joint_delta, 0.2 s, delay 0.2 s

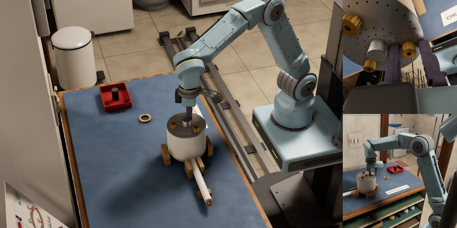R joints -17 22 7 88 -26 82 20, 527 191 1034, 1 0 -100, -33 -94 -1, 26. Torso joints 427. Camera 911 1550 2172, -18 -76 -62, -97 26 -3

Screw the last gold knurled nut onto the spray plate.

R581494615521457496055500
